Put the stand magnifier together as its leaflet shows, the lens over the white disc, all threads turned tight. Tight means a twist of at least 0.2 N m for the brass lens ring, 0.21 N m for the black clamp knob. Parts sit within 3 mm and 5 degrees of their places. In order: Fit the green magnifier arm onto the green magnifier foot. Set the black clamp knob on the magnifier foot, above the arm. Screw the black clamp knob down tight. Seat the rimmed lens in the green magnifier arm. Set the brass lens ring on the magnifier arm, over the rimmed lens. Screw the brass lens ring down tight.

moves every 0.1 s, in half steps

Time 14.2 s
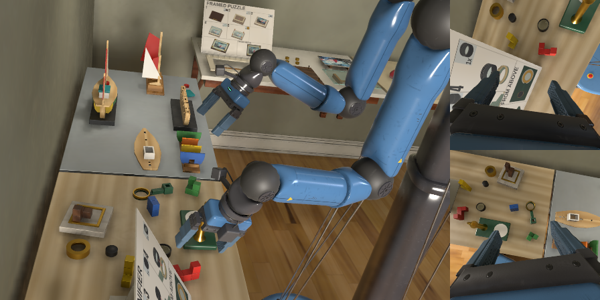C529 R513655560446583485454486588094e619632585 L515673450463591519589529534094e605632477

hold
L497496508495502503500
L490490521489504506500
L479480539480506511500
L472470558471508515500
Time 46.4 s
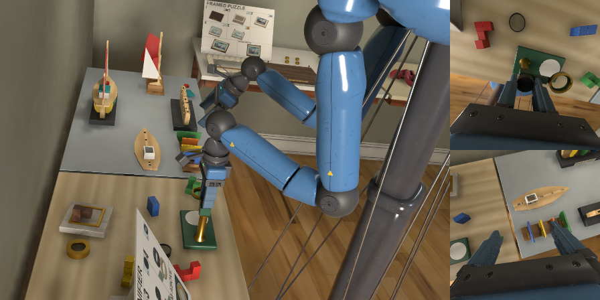C529 R509669599445583511499486599094e615646574 L519688510500600500483500599031e587642470

L500500500500570500500
L500500500500592500500
L500500500500564500500
L500500500500522500500
hold
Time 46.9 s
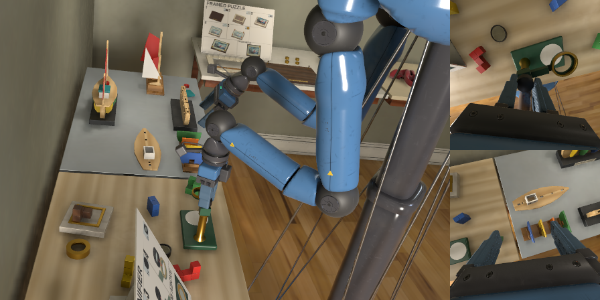C529 R509669599445583511499486599094e615646574 L519688510500600500533500595031e587642470

hold
L500500500500490500510
L500500500500476500509
L500500500500440500500
L500500500500402500500
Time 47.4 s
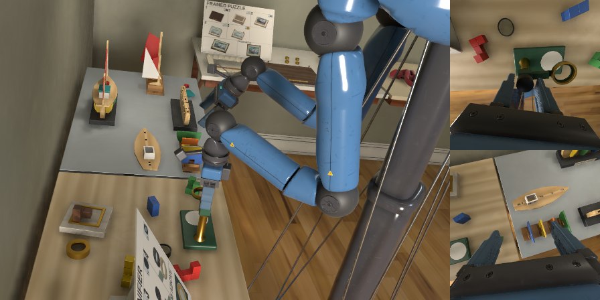C529 R509669599445583511499486599094e615646574 L519689510500600500499500600040e587642470

L500500500500388500500
L500500500500386500500
L502498499500384500500
L502498499500384500500
L500500500500384500500
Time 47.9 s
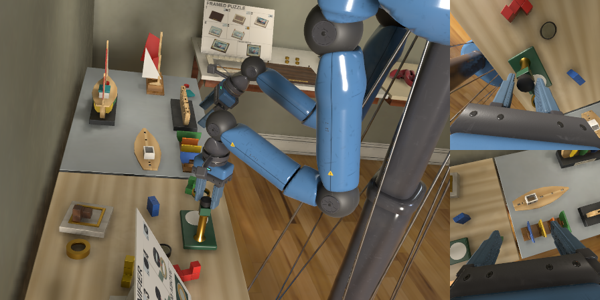C529 R509669599445583511499486599094e615646574 L519688510500600500410500543040e587642469

L500500500500386500500
L500500500500386500500
L500500500500384500500
L500500500500384500500
L500498500500384500500
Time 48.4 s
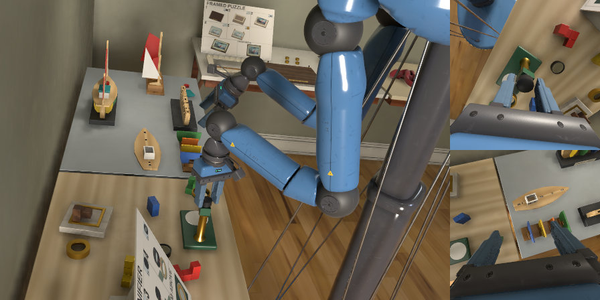C529 R509669599445583511499486599094e615646574 L519689510500600500421500438040e587642469

L500498500500386500500
L500500500500386500500
L500500500500384500500
L500500500500384500500
L500500500500386500500
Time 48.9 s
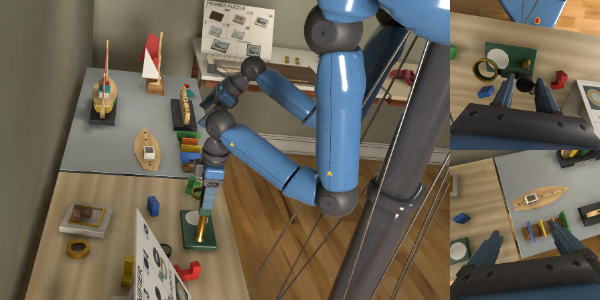C529 R509669599445583511499486599094e615646574 L519689510500600499520499402040e587642469

L500500500501386502500
L500498500501384502500
L502498499502384499500
L500500500502384499500
L500500500500384500500
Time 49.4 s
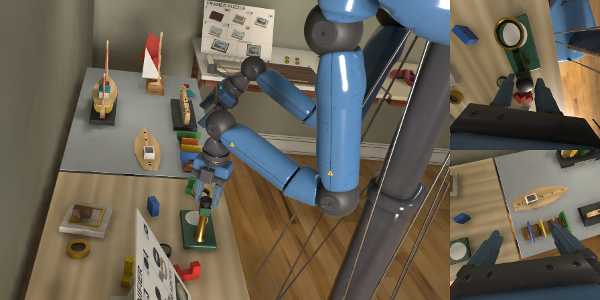C529 R509669599445583511499486599094e615646574 L519688510500600500597500475040e587642470

L500500500500386500500
L500500500500386500500
L500500500500384500500
L500498500500392500500
L500498500500434500500
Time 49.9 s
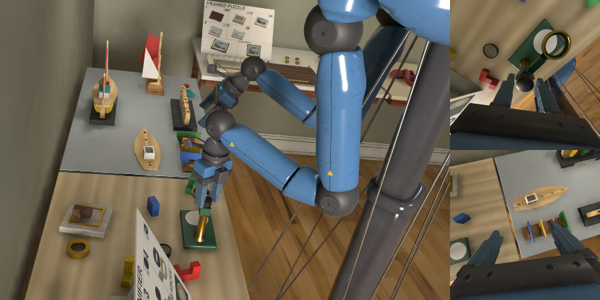C529 R509669599445583511499486599094e615646574 L519688510500600500571500570040e587642470

L500500500
hold
hold
L502500499500508500460
L502500499500524500500
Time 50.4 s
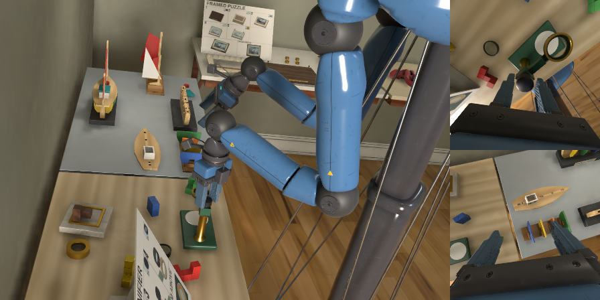C529 R509669599445583511499486599094e615646574 L519689510500600500572500569040e587642470

L500500500500562500500
L500498500500598500500
L500498500500612500500
L501500502500614500500
L501500502500616500500
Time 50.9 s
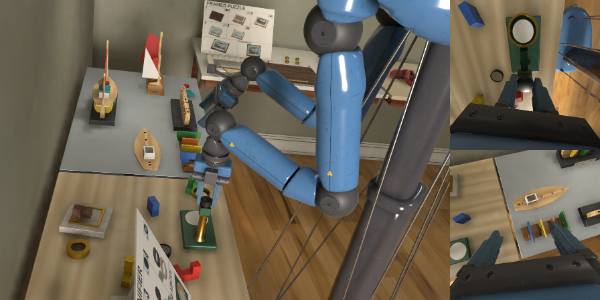C529 R509669599445583511499486599094e615646574 L519689510500600500598500481031e587642469

L501500502500616500500
L501500502500614500500
L502500501500614500500
L502500501500616500500
L502500501500616500500
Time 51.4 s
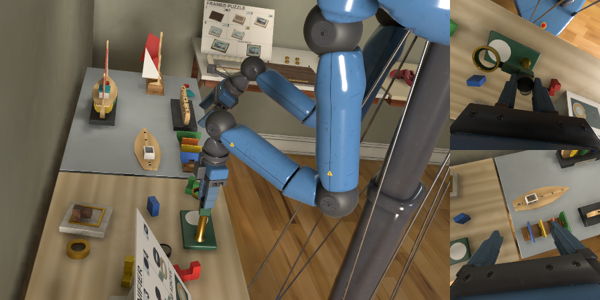C529 R509669599445583511499486599094e615646574 L519689510499600500527500404031e587642469

L502500501500616500500
L502498499499616498500
L502498499499616498500
L502500499500616500500
L502500499500614500500
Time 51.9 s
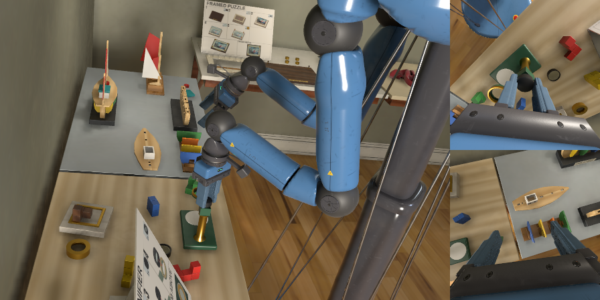C529 R509669600445583511499486599094e615646575 L519689510500600500425500433031e587642469

L502500499498614501500
L502500499498616501500
L502500499498616501500
L502500499498616501500
L502500499500616500500
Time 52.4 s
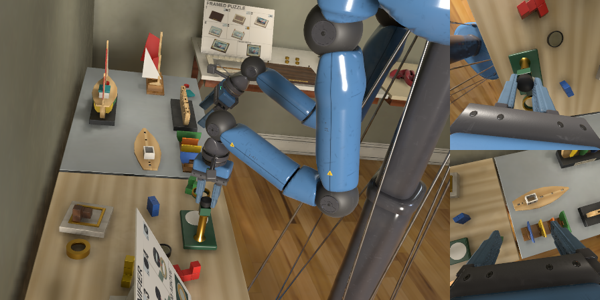C529 R509669599445583511499486599094e615646575 L519689510500600500407500537031e587642469

L501500498500616500500
L499500498500616500500
L500500500500614500500
L500500500500614500500
L500500500500616500500
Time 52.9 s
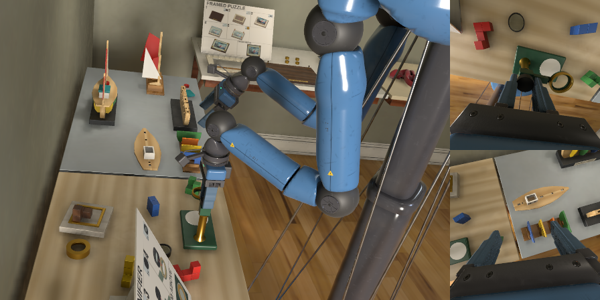C529 R509669599445583511499486599094e615646574 L519689510500600500492500600031e587642469

L500500500500608500500
L500500500500566500500
L500498500498522501500
hold
hold
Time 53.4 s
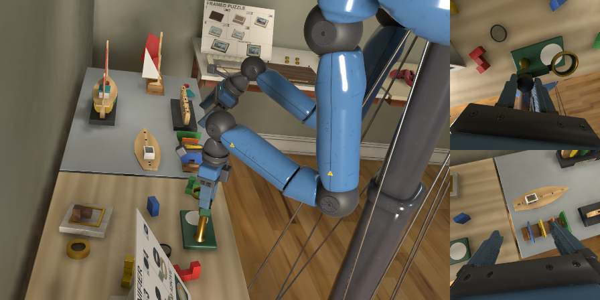C529 R509669599445583511499486599094e615646574 L519689510500600500533500595031e587642469

L500498500500490500510
L500498500500476500509
L500498500498440501500
L500498500500402500500
L500498500500388500500
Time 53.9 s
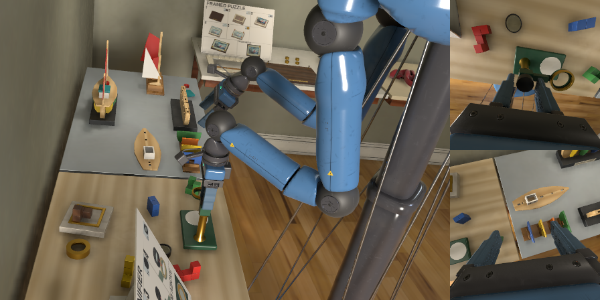C529 R509669599445583511499486599094e615646575 L519689510500600500477500597040e587642469

L500500500498386501500
L500500500498384501500
L500500500500384500500
L500500500500384500500
L500500500500384500500
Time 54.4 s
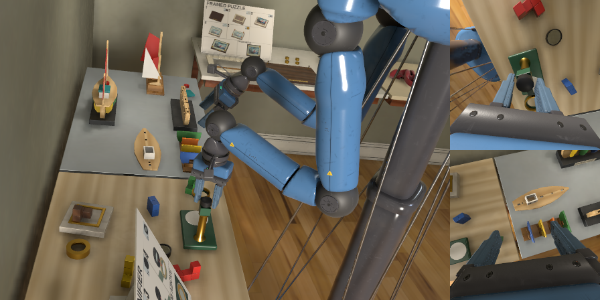C529 R509669599445583511499486599094e615646575 L519689510500600500403500522040e587642469

L500500500500386500500
L502500499500386500500
L502500499500384500500
L500498500500384500500
L500498500501384502500
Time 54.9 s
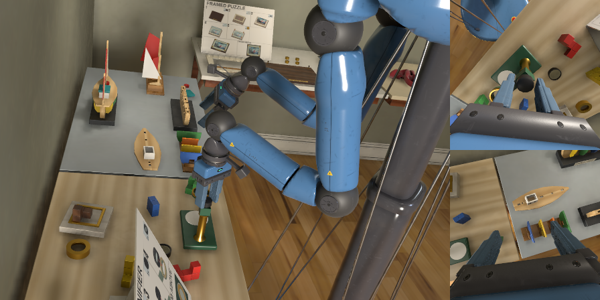C529 R509669599445583511499486599094e615646574 L519689510500600500437500423040e587642469

L500500500501386502500
L500500500500386500500
L500500500500384500500
L500500500500384500500
L500500500502384499500
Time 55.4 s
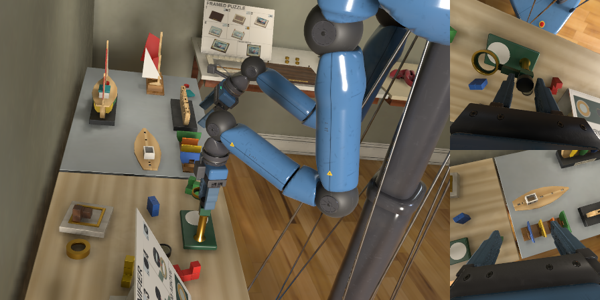C529 R509669599445583511499486599094e615646574 L519689510500600499541500409040e587642469

L500498500502384499500
L500498500500386500500
L500500500500386500500
L502500499500384500500
L502500499500384500500
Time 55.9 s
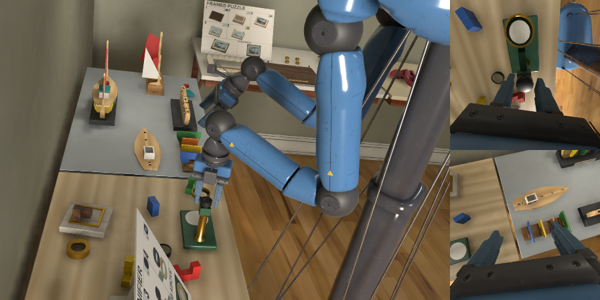C529 R509669599445583511499486599094e615646574 L519689510500600500600500497040e587642470

L500500500500386500500
L500500500500386500500
L500498500500392500500
L500498500498434501500
L500500500498478501500
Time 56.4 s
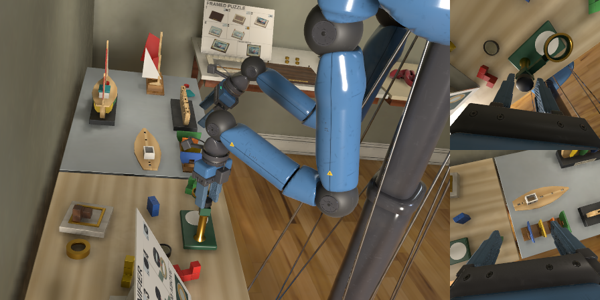C529 R509669599445583511499486599094e615646574 L519689510500600499569500573040e587642470

hold
hold
L500500500500510500460
L500500500500524500500
L500500500500560500500
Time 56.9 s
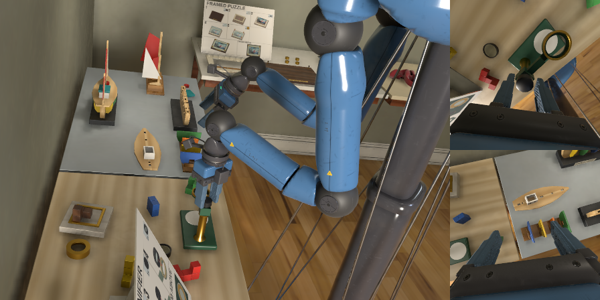C529 R509669599445583511499486599094e615646574 L519689510500600499579500562036e586642469

L500500500500598500500
L500500500502612499500
L500500500502614499500
L500500500500616500500
L500500500500616500500
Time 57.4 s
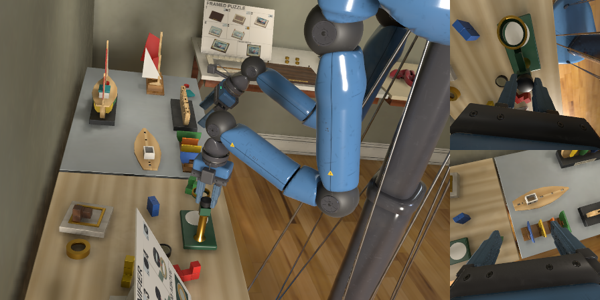C529 R509669599445583511499486599094e615646574 L519689510500600500592500460031e587642469

L500500500500616500500
L500500500500616500500
L500500500498614501500
L500500500498614501500
L500500500499616498500
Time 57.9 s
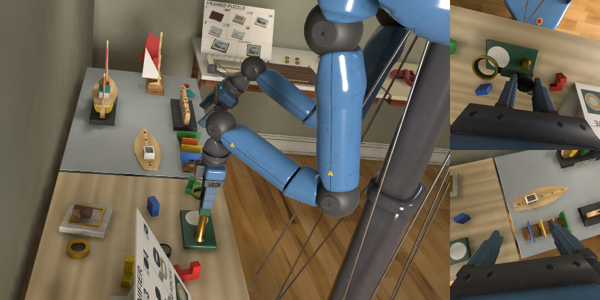C529 R509669599445583511499486599094e615646574 L519689510499600500505500400031e587642469

L500498500499616498500
L500498500498616501500
L500498500498616501500
L500498500500616500500
L500498500500616500500
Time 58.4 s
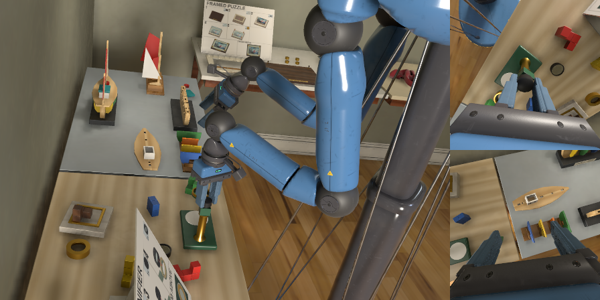C529 R509669599445583511499486599094e615646574 L519689510500600500412500452031e587642470

L500498500498616501500
L500500500500614500500
L500500500500614500500
L500500500500616500500
L500500500500616500500
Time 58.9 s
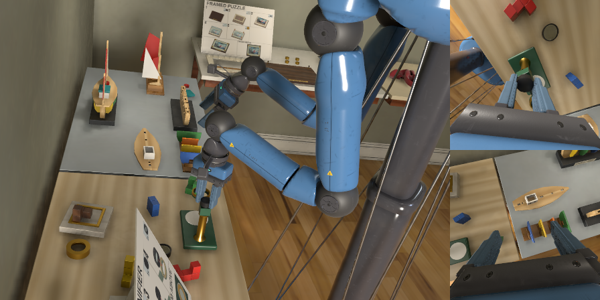C529 R509669599445583511499486599094e615646574 L519689510500600500418500557031e587642470

L500500500500616500500
L500500500500616500500
L500500500500616500500
L500500500500614500500
L500500500500606500500
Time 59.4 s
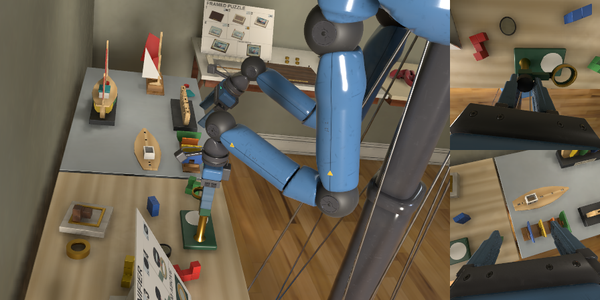C529 R509669599445583511499486599094e615646574 L519689510500600500513500599031e587642469

L500500500500566500500
L500498500500522500500
L500498500500504500500
hold
hold
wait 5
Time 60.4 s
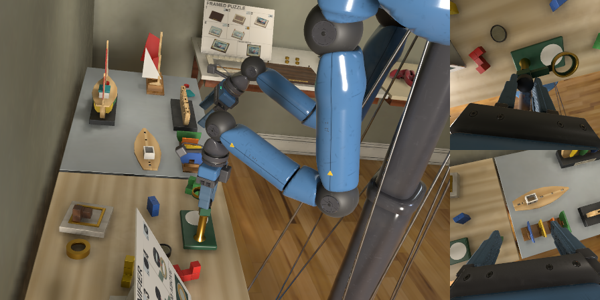C529 R509669599445583511499486599094e615646574 L519689510500600500533500595031e587642469

L500496500500490500510
L500496500500476500509
L500496500500440500500
L500496500500404500500
L500496500500388500500
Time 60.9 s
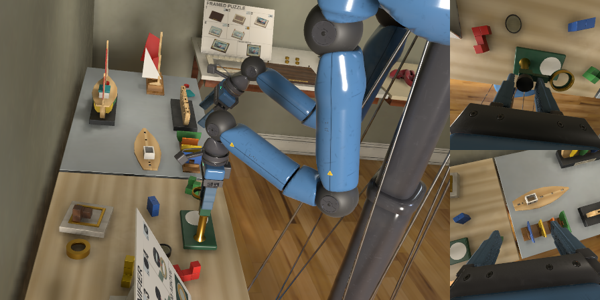C529 R509669599445583511499486599094e615646574 L519688510500600500477500597040e587642470

L502500499500386500500
L502502499500386500500
L502500499500384500500
L500500500500384500500
L500500500500386500500
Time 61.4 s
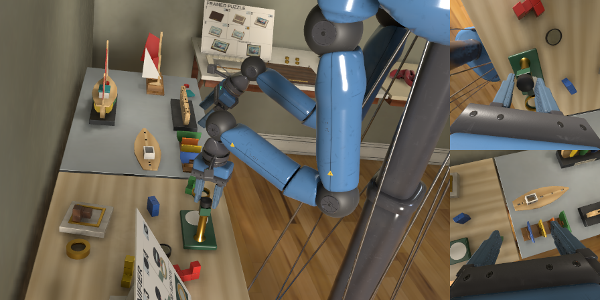C529 R509669599445583511499486599094e615646574 L519689510500600500403500523040e587642469

L500500500500386500500
L500498500500386500500
L500498500500386500500
L500500500500384500500
L500500500500384500500
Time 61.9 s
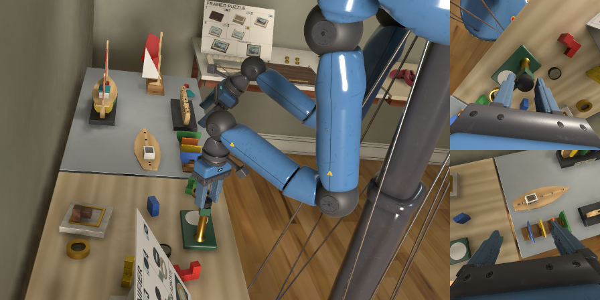C529 R509669599445583511499486599094e615646574 L519689510500600500436500423040e587642469

L500500500500386500500
L500500500500386500500
L502500499500386500500
L502498499501386502500
L500498500501384502500
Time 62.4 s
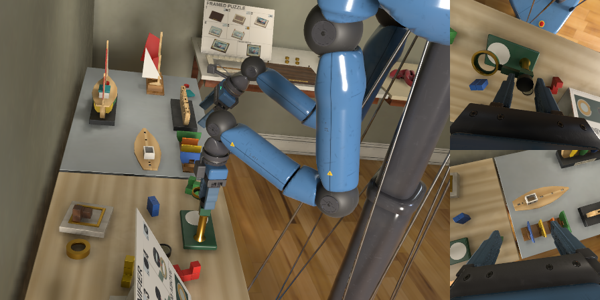C529 R509669599445583511499486599094e615646574 L519688510500600499540500408040e587642469

L500500500502384499500
L500500500502386499500
L500500500500386500500
L500500500500394500500
L500500500500434500500
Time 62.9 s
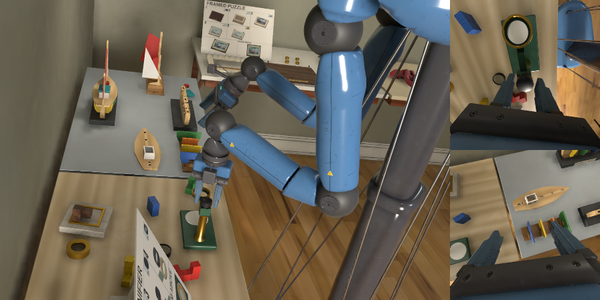C529 R509669599445583511499486599094e615646574 L519689510500600500599500487040e587642470

L500500500500478500500
hold
L500498500500500500500
hold
L500500500500500500493
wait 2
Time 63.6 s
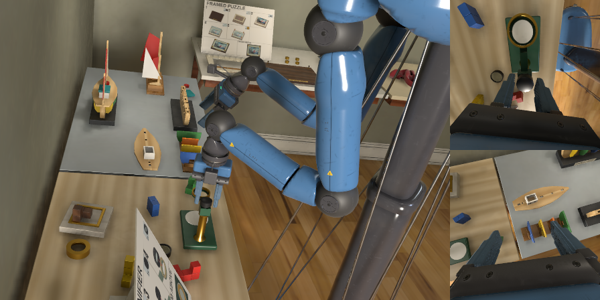C529 R509669599445583511499486599094e615646574 L519689510500600500600500491033e587642470

L500498500500500500493
hold
hold
L500498500500504500500
L500498500500522500493
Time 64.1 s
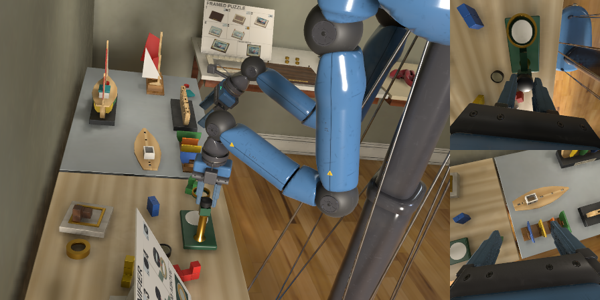C529 R509669599445583511499486599094e615646574 L519689510500600500599500487031e587642470

L500498500500546500504
L500498500500576500500
L500498500500600500500
L500498500500610500500
L500498500500612500500
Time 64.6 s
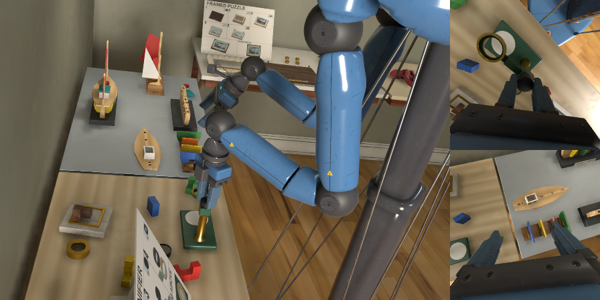C529 R509669599445583511499486599094e615646574 L519689510500600500556500417031e587642470

L500498500500614500500
L500498500500614500500
L500498500500612500500
L500498500500612500500
L500498500500612500500
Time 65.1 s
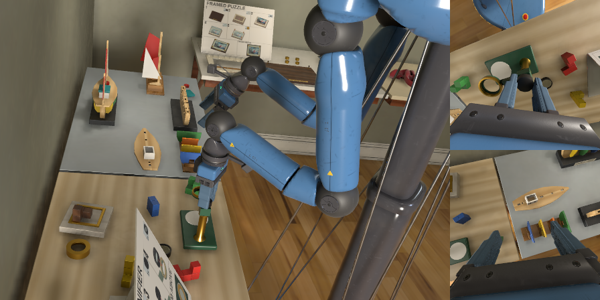C529 R509669599445583511499486599094e615646574 L519689510500600500453500412031e587642469

L500498500500612500500
L500498500500614500500
L500498500500610500500
L500498500500596500500
L500498500500584500500
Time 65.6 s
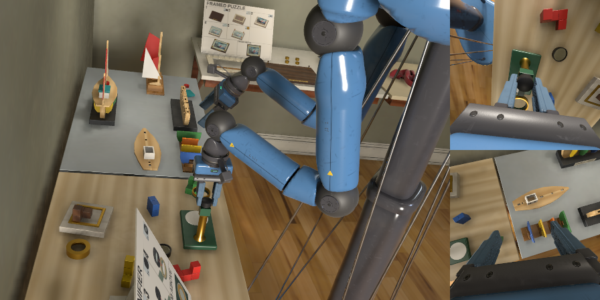C529 R509669599445583511499486599094e615646574 L519689510500600500400500492031e587642470

L500498500500578500500
L500498500500576500500
L500498500500576500500
L500498500500578500500
L500500500500578500500
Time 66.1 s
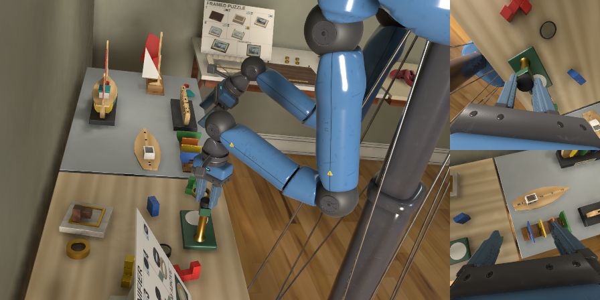C529 R509669599445583511499486599094e615646574 L519689510500600500420500560032e587642470

L500500500500578500500
L500500500500580500504
L500500500500578500500
L502500499500578500500
L502500499500578500500
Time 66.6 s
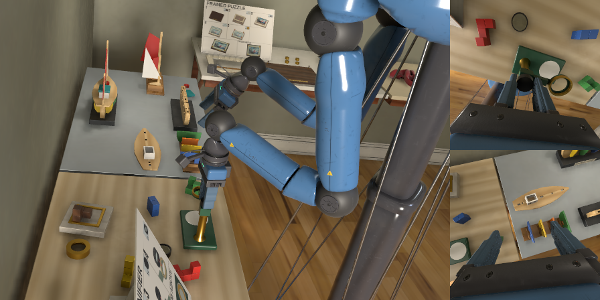C529 R509669599445583511499486599094e615646574 L519689510500600500481500598032e587642470

L502500499500578500500
L500500500500572500500
L500500500500546500500
hold
hold
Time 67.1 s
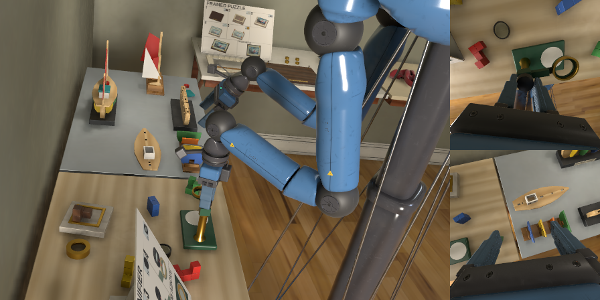C529 R509669599445583511499486599094e615646574 L519689510500600500522500597031e587642469

hold
hold
L500500500500500500513
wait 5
L500498500
hold
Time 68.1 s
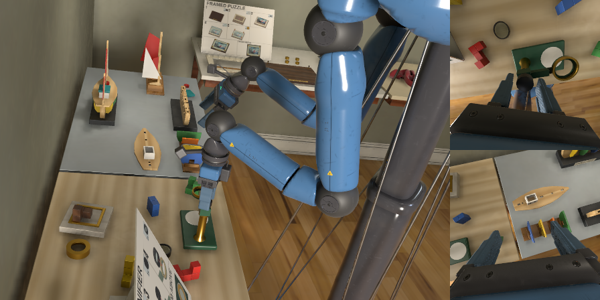C529 R509669599445583511499486599094e615646575 L519689510500600500522500597044e587642470

hold
hold
L500500500501492502500
L500500500501478502500
L500500500500446500500
L498498499500416500500
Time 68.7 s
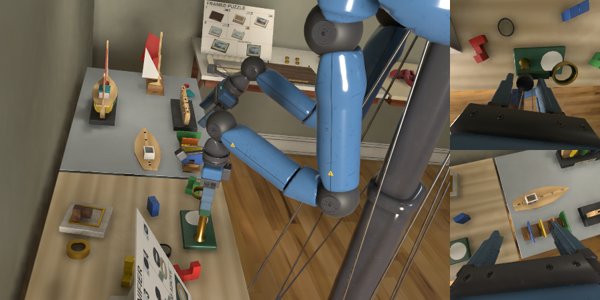C529 R509669599445583511499486599094e615646574 L519689510500600500501500600044e587642469

L498498499500402500500
L500500500500408500500
L500500500500444500500
L500500500500480500500
hold
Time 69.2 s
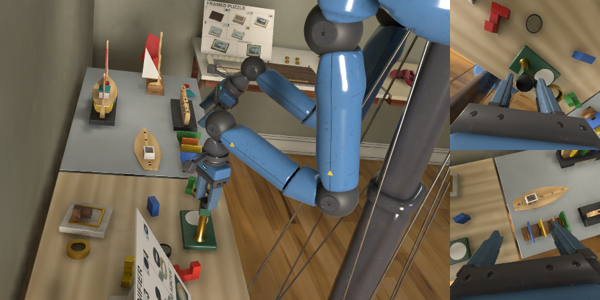C529 R509669599445583511499486599094e615646574 L519689510500600500441500581044e587642470

hold
L502500499500502500492
hold
hold
L500498500500500500492
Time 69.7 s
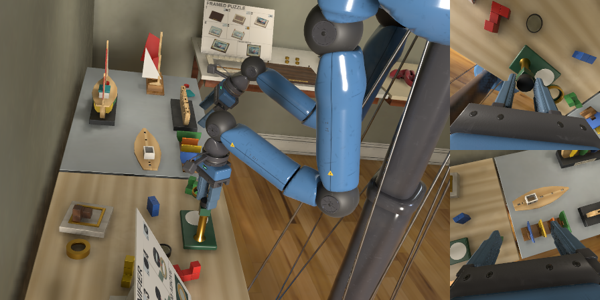C529 R509669599445583511499486599094e615646574 L519689510500600500442500581036e587642469

hold
L500500500500500500492
hold
L500500500500500500492
L500500500500504500500
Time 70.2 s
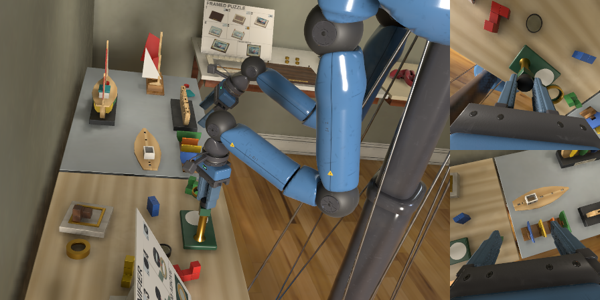C529 R509669599445583511499486599094e615646574 L519689510500600500442500581031e587642469

L500500500500528500500
L500500500500556500500
L500500500500568500500
L500498500500570500500
L502498499500572500500
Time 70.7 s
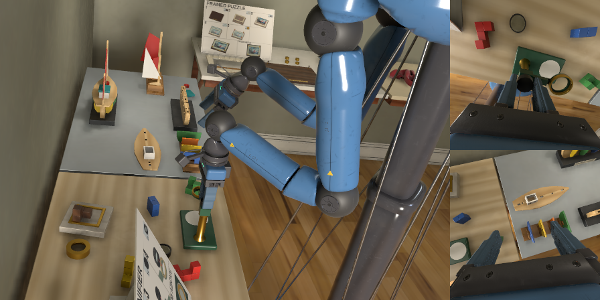C529 R509669599445583511499486599094e615646574 L519689510500600500484500599031e587642470

L502500499500568500500
L502500499500542500500
hold
hold
L500500500500502500513
hold
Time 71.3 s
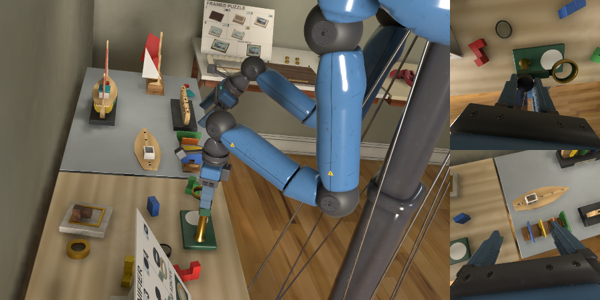C529 R509669599445583511499486599094e615646575 L519689510499600500516500599031e587642469

hold
hold
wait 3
L500498500
hold
hold
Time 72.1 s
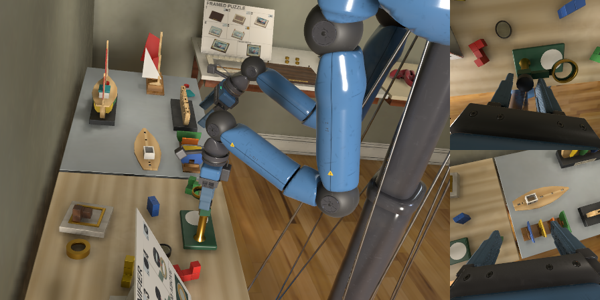C529 R509669599445583511499486599094e615646574 L519689510499600500516500599044e587642469

hold
L492488500503496503500
L480480502505490511500
L460486500508484520500
L439500493511478528518
